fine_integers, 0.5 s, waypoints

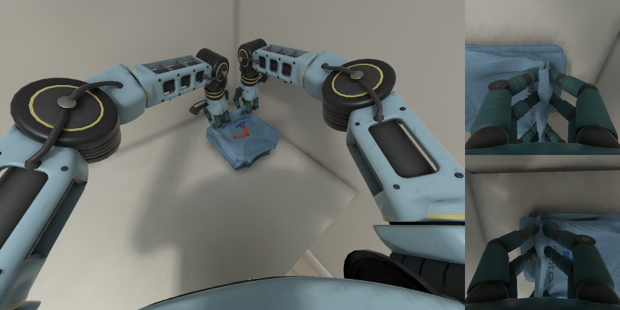R 672 -156 896, 20 0 -98, -86 -48 -18, 1, tips 19 -11 129, 19 6 128, -19 8 129, -19 -10 129. L 608 -35 897, 21 -1 -98, 86 48 18, 3, tips 19 11 128, 19 -8 129, -19 -8 128, -19 11 129. Base. Camera 131 -13 1276, 63 -10 -77, -16 -99 0
67194,-15604,89649,-26046,15395,-2664,110,1891,-1137,12863,1857,593,12786,-1857,787,12866,-1857,-1018,12942,60757,-3470,89692,15024,25366,1434,292,1882,1130,12843,1857,-782,12859,-1857,-781,12841,-1857,1072,12942,0,0,0

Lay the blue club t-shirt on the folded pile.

67649,-15305,89156,-25992,15356,-2811,0,1853,1326,11378,1857,-2752,10101,-1857,-2746,10058,-1857,2740,10048,61193,-3283,89215,14968,25245,1528,0,1879,-1277,11398,1857,2813,9965,-1857,2765,10023,-1857,-2770,10002,-6,2,0
